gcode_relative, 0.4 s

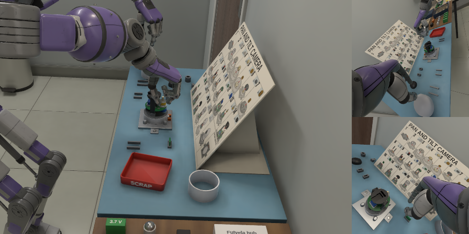R 569 -38 117, -1 0 -100, 91 40 -1, 5, tips 15 32 123, 16 60 124, 7 44 74, -10 40 66. L 443 289 153, 0 1 -100, -82 58 0, 14, tips 15 -26 124, 16 -68 126, 6 -43 74, -10 -40 66. Base. Camera 721 -887 633, -11 83 -55, 98 17 6

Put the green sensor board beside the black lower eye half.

T1 G91 G1 X22.2 Y-35.7 Z-51.1 A0.3 B-0.5 C-10.1 S7.9
T1 M100 (index) 0.5 -0.4 1.2
T2 G91 G1 X0.0 Y0.0 Z0.0 A0.0 B0.0 C0.0 S14.4
